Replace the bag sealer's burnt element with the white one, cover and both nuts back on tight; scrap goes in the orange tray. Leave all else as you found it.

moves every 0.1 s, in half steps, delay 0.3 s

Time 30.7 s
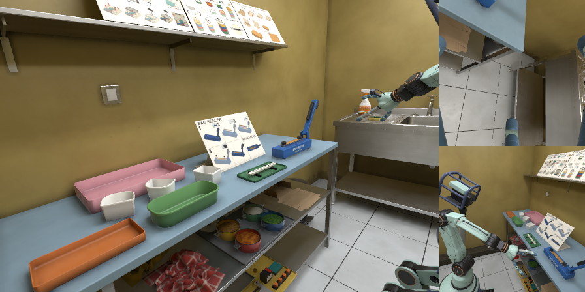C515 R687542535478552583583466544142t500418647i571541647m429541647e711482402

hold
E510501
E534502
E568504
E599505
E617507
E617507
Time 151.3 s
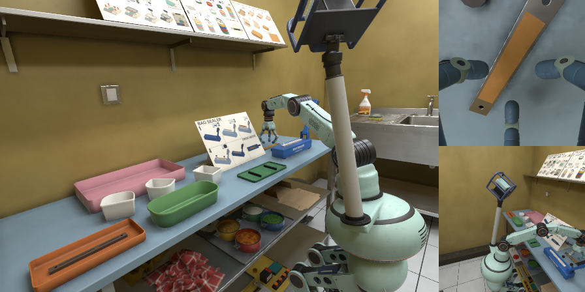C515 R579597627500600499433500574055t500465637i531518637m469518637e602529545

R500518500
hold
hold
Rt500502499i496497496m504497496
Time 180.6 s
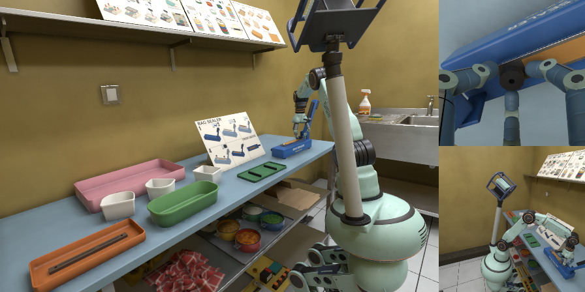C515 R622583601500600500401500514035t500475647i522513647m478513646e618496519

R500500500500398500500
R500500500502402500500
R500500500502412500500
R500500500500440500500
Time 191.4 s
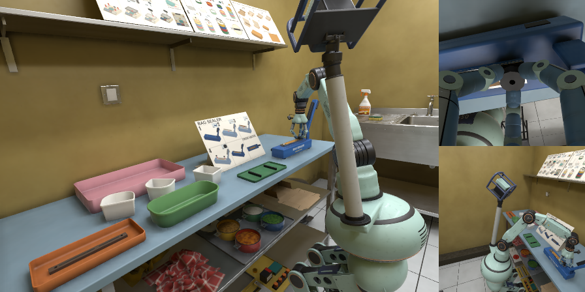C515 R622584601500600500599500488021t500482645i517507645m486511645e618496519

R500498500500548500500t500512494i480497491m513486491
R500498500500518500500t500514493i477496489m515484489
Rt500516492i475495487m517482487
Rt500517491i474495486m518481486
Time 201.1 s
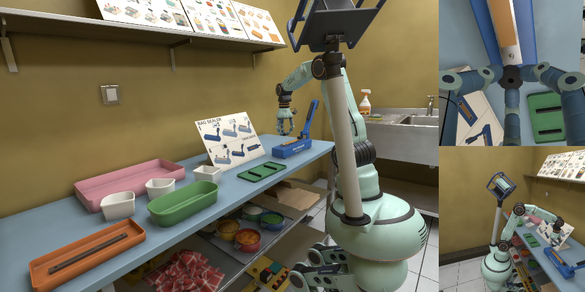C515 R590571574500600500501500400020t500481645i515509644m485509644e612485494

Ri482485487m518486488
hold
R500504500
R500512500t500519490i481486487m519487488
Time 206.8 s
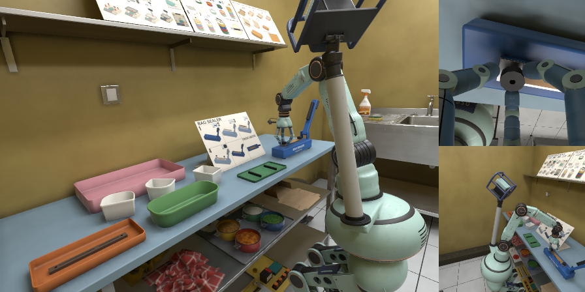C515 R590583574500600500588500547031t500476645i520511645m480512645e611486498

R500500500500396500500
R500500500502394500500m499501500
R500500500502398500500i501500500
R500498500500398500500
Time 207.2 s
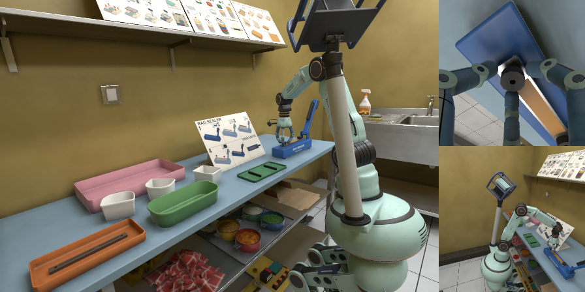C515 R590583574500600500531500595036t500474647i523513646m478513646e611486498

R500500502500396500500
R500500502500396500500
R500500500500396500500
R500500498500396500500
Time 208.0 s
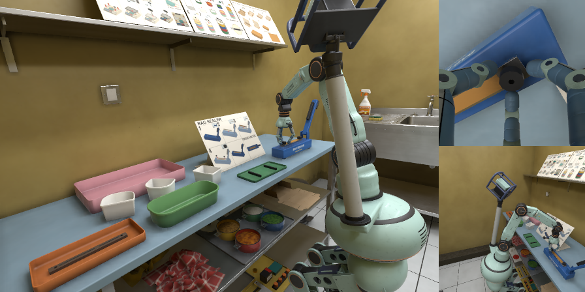C515 R590583574500600500405500531038t500473647i524513647m477514646e611486498

R500500500500396500500
R500500500502396500500
R500500500502398500500
R500500500500396500500
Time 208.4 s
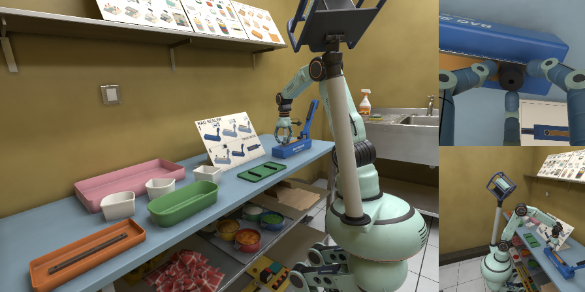C515 R590583574500600500410500456038t500473647i524513647m477514646e611486498

R500500500500408500500
R500500500500422500500
R500500498500454500500
R500500500500484500500
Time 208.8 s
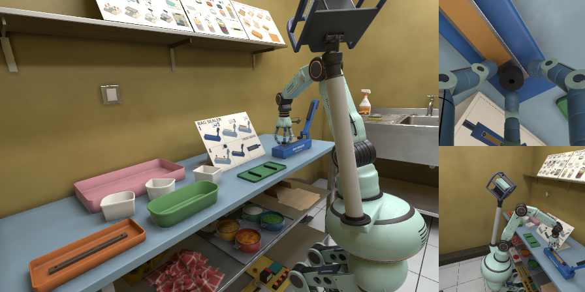C515 R590583574500600500467500405038t500473647i524513647m477514646e611486498

hold
hold
Rt500506500i496498500m504498500
R500500500500504500500
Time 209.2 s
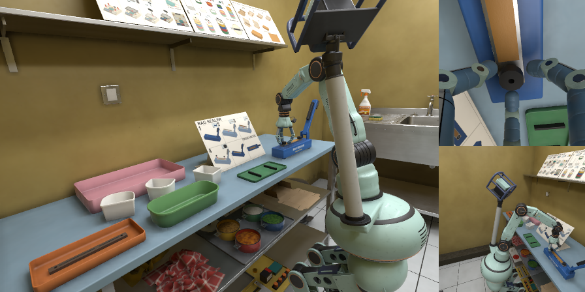C515 R590583574500600499504499400038t500473647i524513647m477514646e611486498

R500500500500506500500t500506499i496498500m504498500
R500500500500514500500t500503500i496498500m504498500
R500500500500540500500t500503499i498499499m501499499
R502500498500570500500t500508497i491495496m508495496
R502500498500592500500t500511495i487493494m512493494
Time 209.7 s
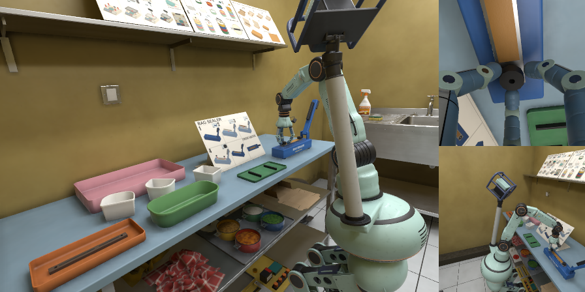C515 R590583574500600500502500400029t500479647i520511647m480512646e611486498

R500500500500604500500t500512495i486493493m513492494
R498500500500610500500t500512494m513492493
R500498500500612500500t500511495
R500498500498610500500m511493494
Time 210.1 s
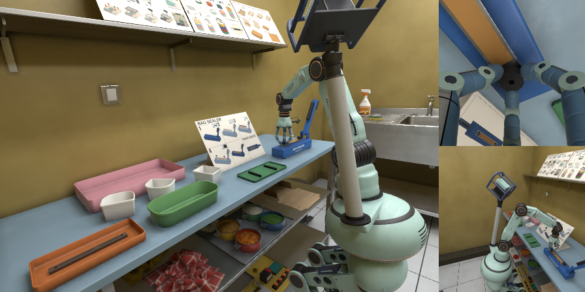C515 R590583574500600500456500410022t500481646i517509645m483510645e611486498

R500498500498610500500t500510495i488495494
R500498500500610500500
R500500500500610500500
R500498500498612500500
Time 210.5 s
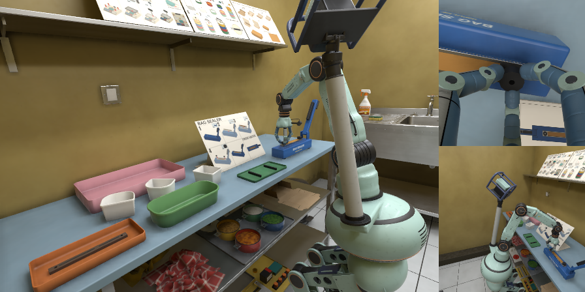C515 R590583574500600500404500472022t500482646i517509645m484510645e611486498

R500498500498612500500
R500500500500610500500i487494493m512492493
R500498500500612500500
R500498500500612500500
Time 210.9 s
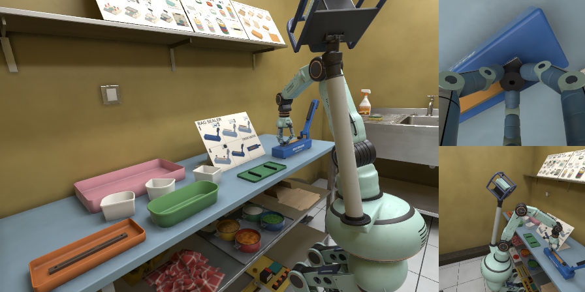C515 R590583574500600500415500552022t500482646i517509645m484510645e611486498

R500498500500612500500
R500498500500612500500t500511495i486494493m512491493
R500498500500612500500i485494493
R500498500500610500500m513491493
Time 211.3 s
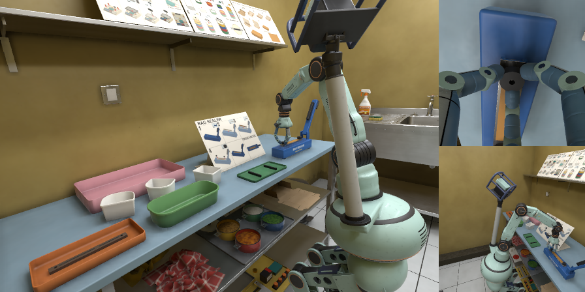C515 R590583574500600500480500598022t500482646i517509645m484510645e611486498

R502498500500612500500
R502498498500612500500
R500498498500612500500
R500498498500610502500
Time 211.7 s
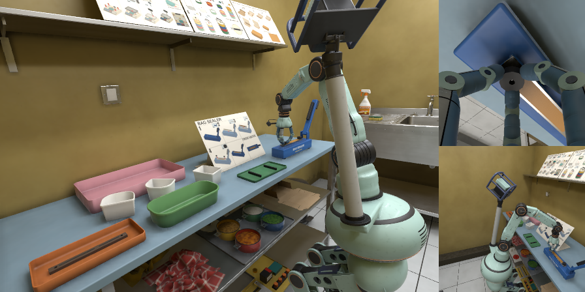C515 R590583574500600500559500581022t500482646i517509645m484510645e611486498

R500498498500610502500
R500498498498600500500i486495493m512491493
R500498498498582500500
R500498498500550500500
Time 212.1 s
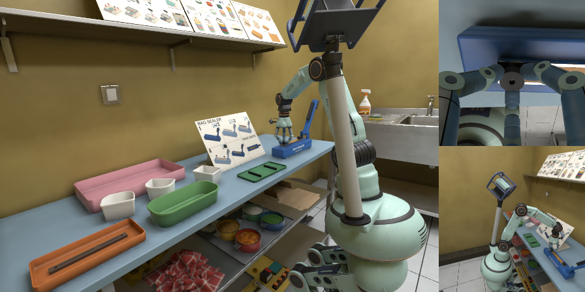C515 R590583574500600500599500510022t500482646i517509645m484510645e611486498

hold
hold
hold
R500498498500496500500t500505498i493497497m506495497
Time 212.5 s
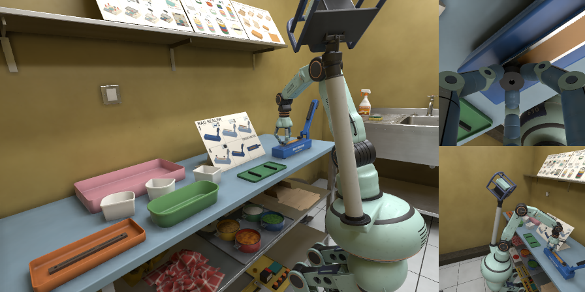C515 R590583574500600500588500453022t500482646i517509645m484510645e611486498

R500498498500488500500t500499500i499500500m501500500
R500498498500462500500t500498500i502501500m498501500
R500500498500436500500t500496500i503502500m497502500
R500500500500414500500m497502500
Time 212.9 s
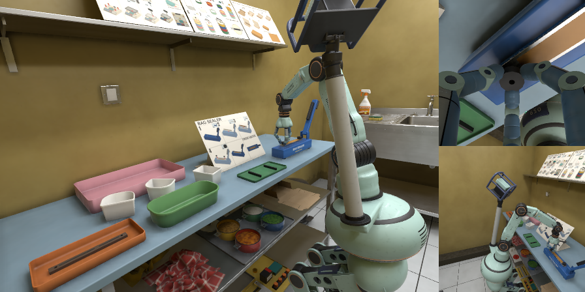C515 R590583574500600500588500453022t500481646i517509646m484510645e611486498

R500500500500402500500i502501500m499501500
R500500500500398500500t500498500m499501500
R500500500500398500500t500498500i502501501m498501501
R500500500500396500500t500498500
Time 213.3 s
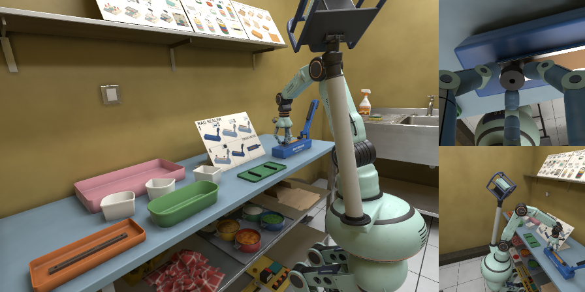C515 R590583574500600500600500504030t500477646i520511646m481511645e611486498

R500500500500398500500m498501501
R500500500500398500500i501501500
R500500500500398500500
R500500500500396500500m499500500
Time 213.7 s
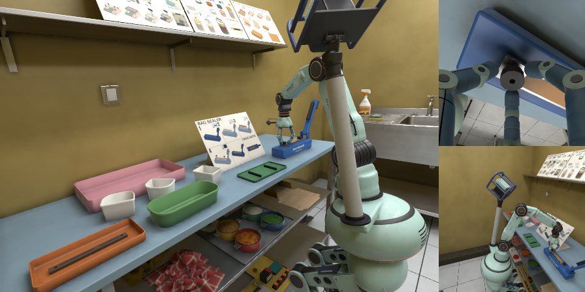C515 R590583574500600500569500572034t500475646i522512646m479512646e611486498

R500500500500398502500
R500500500500398502500
R500500500500398500500
R500500500502398500500
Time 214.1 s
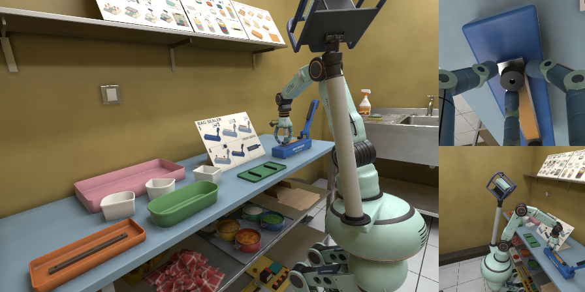C515 R590583574500600500499500600035t500475646i522513646m478513646e611486498

R500500500502398500500
R500500500500398500500
R500500500500398500500
R500500500500396500500
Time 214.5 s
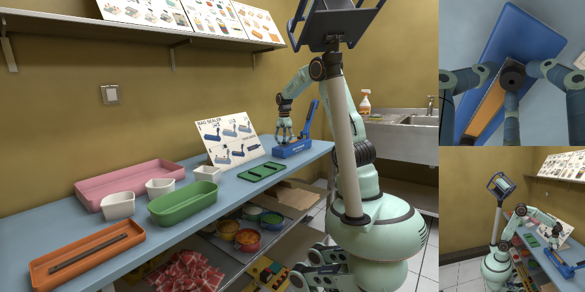C515 R590583574500600500429500571035t500475646i522513646m478513646e611486498

R500500500502396500500
R500500500502398500500
R500500500500398500500
R500500500500398500500
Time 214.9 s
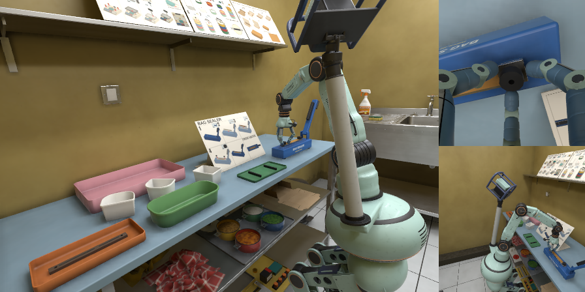C515 R590583574500600500400500501035t500475646i522513646m478513646e611486498

R500500500500398500500
R500500500502396500500
R500500500502400500500
R500500500500408500500
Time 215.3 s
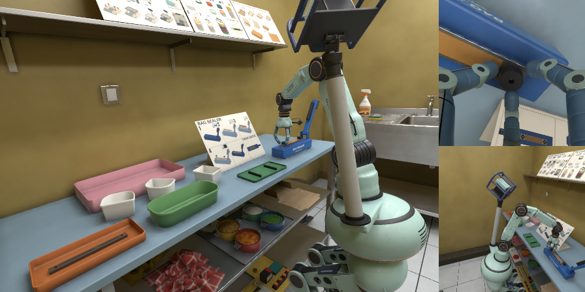C515 R590583574500600500428499431035t500475646i522513646m478513646e611486498

R500500500500422500500
R500500500500454500500
hold
hold
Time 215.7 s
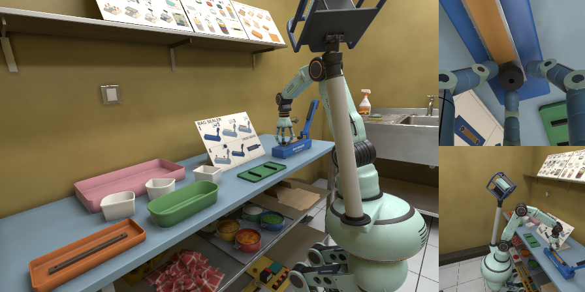C515 R590583574500600500491500400035t500475646i522513646m478513646e611486498

hold
Rt500504500i496498500m504498500
R500500500500504500500
R500500500500506500500t500504500i496498500
R500500500500514500500t500501500i499499500m501500500
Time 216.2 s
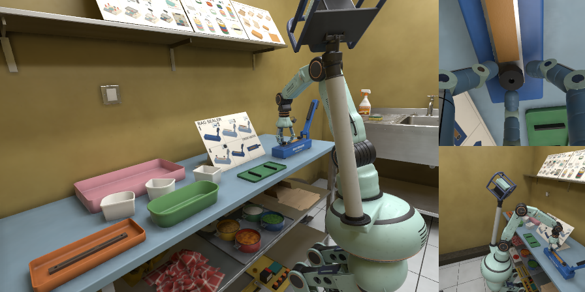C515 R590583574500600500504500400035t500475646i522513646m478512646e611486498

R500500500500540500500t500506497i492495496m508495496
R500500500500570500500t500514494i483490491m517490491
R502500500500592500500t500519491i477487486m523487486
R502500500500604500500
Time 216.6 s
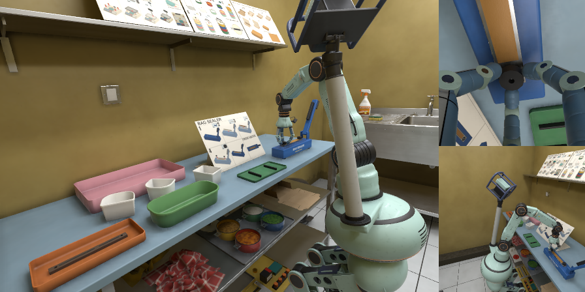C515 R590583574500600500494500400027t500479646i518511646m482511646e611486498

R500500500500610500500
R500500498498610500500t500516492i480488488m520489488
R500498498498610500500i481488488m519490489
R500500498498610500500t500515493i482488489
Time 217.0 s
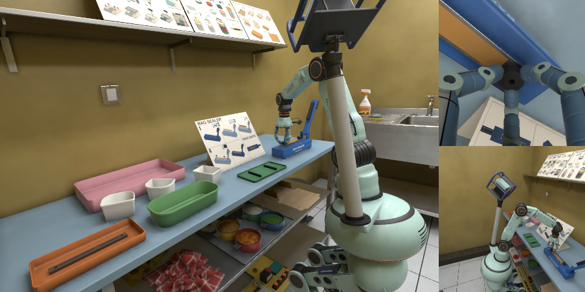C515 R590583574500600500431500428021t500481645i516510645m484509645e611486498

R500500498500612500500m518491490
R500500498500610500500i483489490
R500500498498610500500t500514493
R500500498498610500500
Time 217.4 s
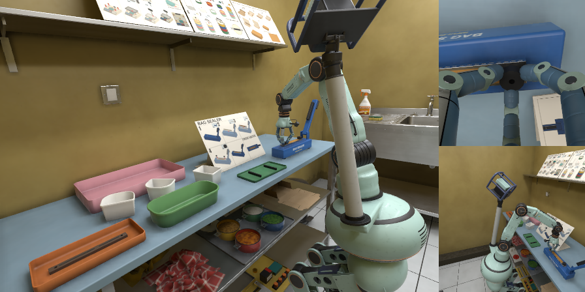C515 R590583574500600500400500503021t500481645i516509645m484509645e611486498

R500500498500610500500
R500500498500612500500
R500500498498610500500
R498500500498610500500
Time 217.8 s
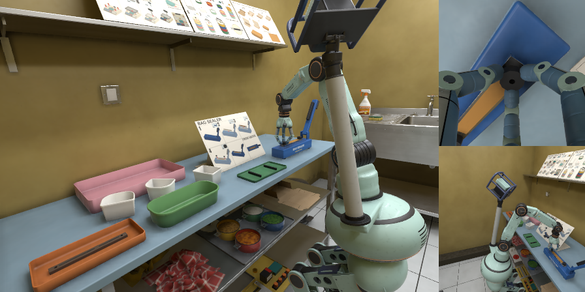C515 R590583574500600500435500576021t500481645i516509645m484509645e611486498

R498500500500612500500m517491491
R498500500500610500500
R498500500500610500500
R500500500500610500500
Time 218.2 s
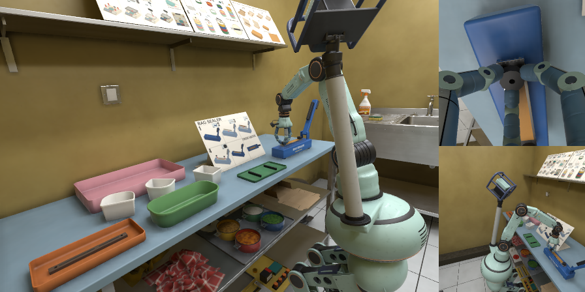C515 R590583574500600500513500599021t500481645i516509645m484509645e611486498

R500500500500610500500
R500500500500610500500
R500500500500610500500
R500500500500608500500
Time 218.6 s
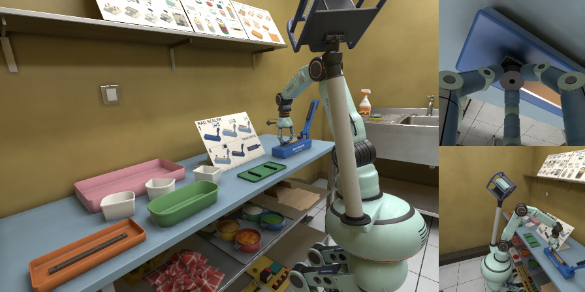C515 R590583574500600500582500558021t500481645i516509645m485509645e611486498

R500500500500600500500
R500500500500582500500
R500500500500550500500
R500500500500518500500
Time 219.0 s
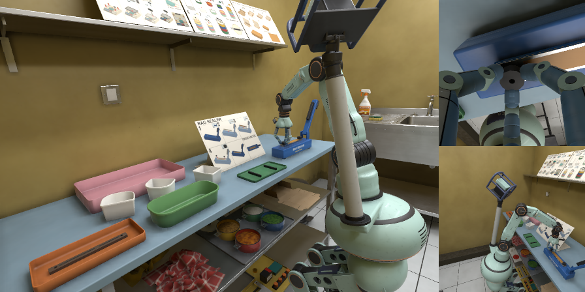C515 R590583574500600500598500481021t500481645i516509645m485509645e611486498

hold
hold
R500500500500496500500t500510496i487492493m512494494
R500500500500488500500t500503499i495497498m504498498
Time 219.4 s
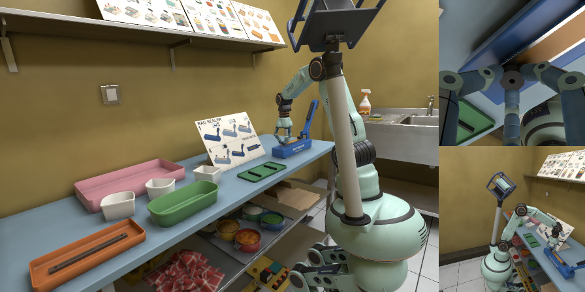C515 R590583574500600500587500451021t500481645i516509645m485509645e611486498

R500500502500462500500t500499500i501500500m499501500
R500500502500436500500t500497500i503501500m498502500
R500500500500416500500t500496500i503501500m498502500
R500500500500404500500
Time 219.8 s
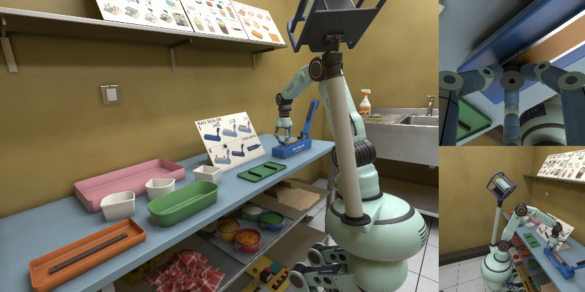C515 R590583574500600500591500459023t500480646i517510646m484509645e611486498

R500500500500398500500t500499500
R500500500500396500500i501501500m499501500
R500500500500398500500t500499500i502501500m498501500
R500500500500398502500t500498501i502501501m497501501
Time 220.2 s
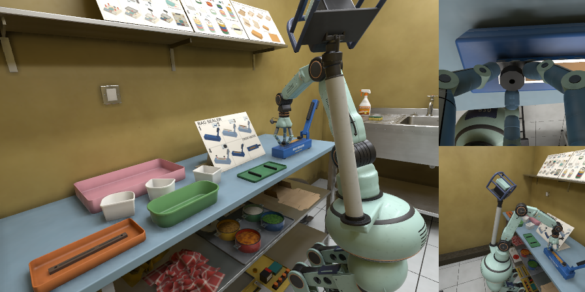C515 R590583574500600500597500522029t500477646i519511646m481511645e611486498

R500500500500398502500i502501501m497501501
R500500500500396500500t500498501
R500500500500398500500t500499500i501501500
R500500500500396500500
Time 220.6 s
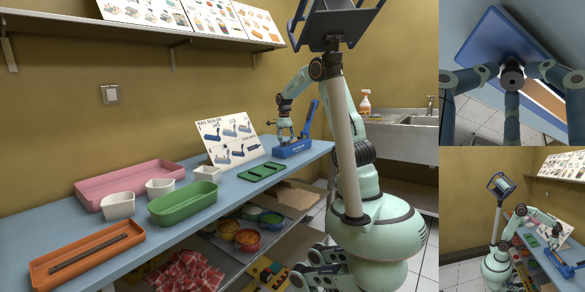C515 R590583574500600500554500584033t500475646i521512646m479512646e611486498

R502500500502398500500
R500500500502398500500
R500500500500398500500
R500500500500398500500
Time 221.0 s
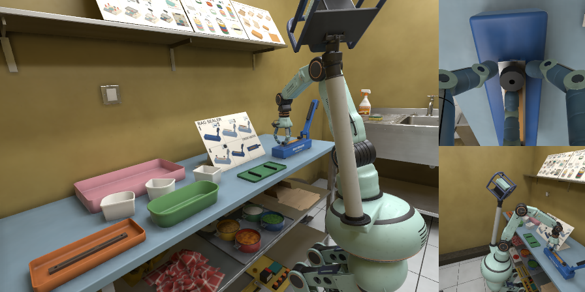C515 R590583574500600500480500598036t500474647i522513646m478513646e611486498

R500500500500396500500
R500500500500396500500
R500500500500398500500
R500500500502398500500
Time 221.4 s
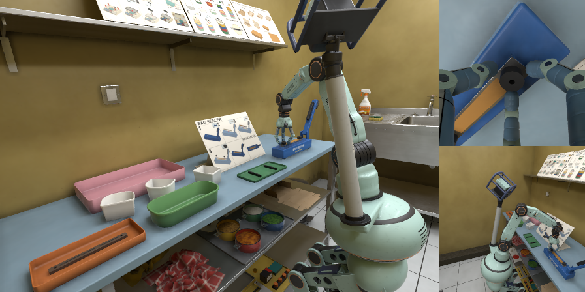C515 R590583574500600500417500556036t500474647i522513646m478513646e611486498

R500500500502398500500
R500500500500398500500
R500500500500396500500
R500500500500398500500
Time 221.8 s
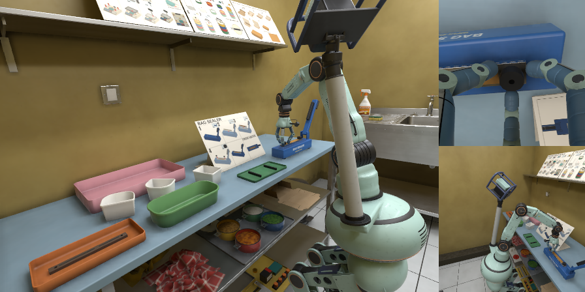C515 R590583574500600500402500482036t500474647i522513646m478513646e611486498

R500500500502398500500
R500500500502400500500
R500500500500410500500
R500500500500424500500
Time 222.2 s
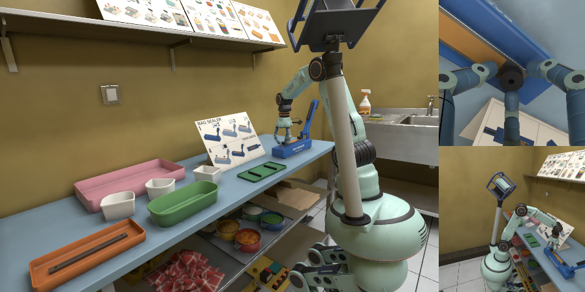C515 R590583574500600500443500418036t500474647i522513646m478513646e611486498

R500500500500454500500
R500500500500484500500
hold
hold
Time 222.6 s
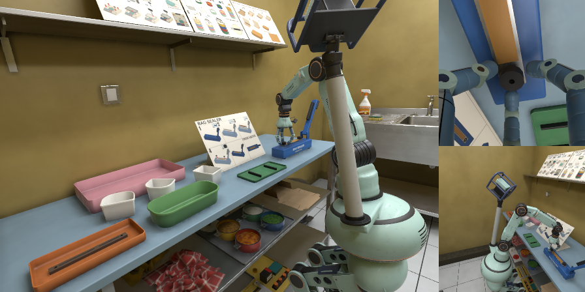C515 R590583574500600500501500400036t500474647i522513646m478513646e611486498

Rt500505500i496498500m504498500
R500500500500502500500
R500500500500504500500t500505500i496498500
Rt500504500i496497500m504498500
R500500500500506500500t500503499i496498499m504498499
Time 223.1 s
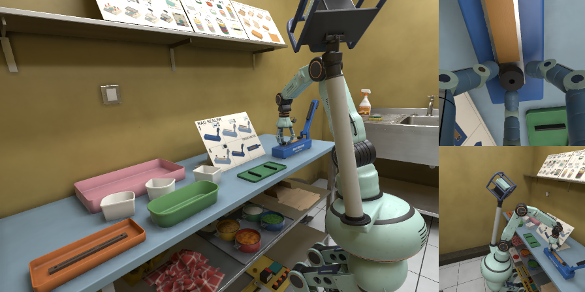C515 R590583574500600500503500400032t500476647i521512646m479512646e611486498

R500500500500514500500t500510496i488493494m512493494
R500500500500540500500t500515492i482489489m518489489
R500500500500570500500t500513494i484491491m515490491
R500498500500592500500i485492492m513491492
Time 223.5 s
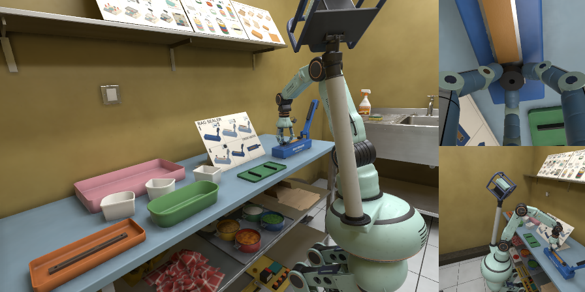C515 R590583574500600500499500400024t500480647i518510647m483510646e611486498

R500498500500604500500t500513494i483490491m515489491
R500498500500610500500t500514493i482490490m516489490
R500498500498610500500
R500498500498610500500i483490490
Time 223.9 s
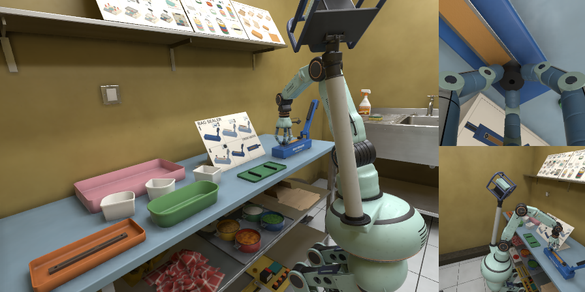C515 R590583574500600500446500416021t500482646i516510646m484510645e611486498

R500498500500610500500
R500498498500612500500
R500498500500612500500
R500498500498612500500
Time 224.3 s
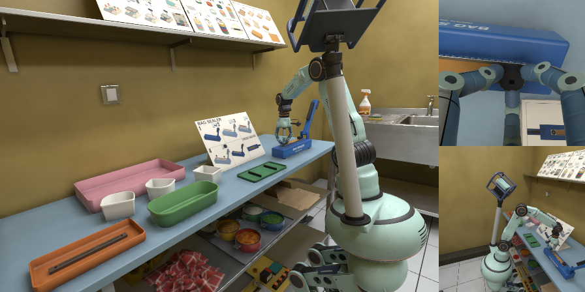C515 R590583574500600500402500482021t500482646i516510646m484510645e611486498

R500498498498610500500
R500498498500612500500
R500498498500612500500m516488490
R500498500500612500500
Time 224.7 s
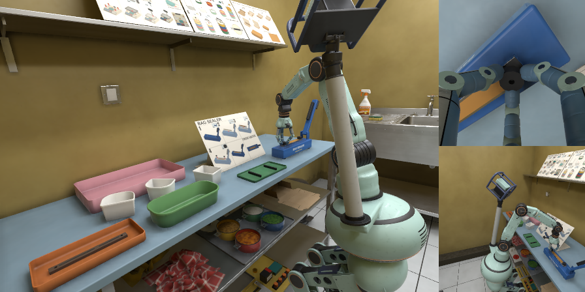C515 R590583574500600500420500560021t500482646i516510645m484510645e611486498

R500498500500612500500
R500498498500610500500
R500498498500610500500
R500498500500612500500
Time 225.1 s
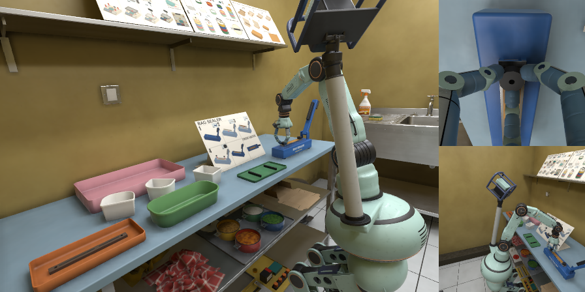C515 R590583574500600500492500600021t500482646i516510645m484510645e611486498

R500498500500610502500
R500498500500610502500
R500498500500610500500
R500498500500612500500
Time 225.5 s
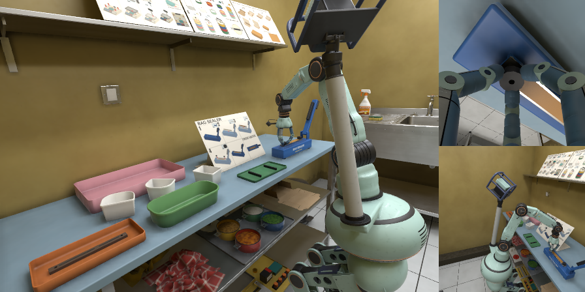C515 R590584574500600500568500573021t500482646i516510645m484510645e611486498

R500498500500608500500
R500498500498600500500i483489490m515487490
R500498500498584500500
R500498500500548500500
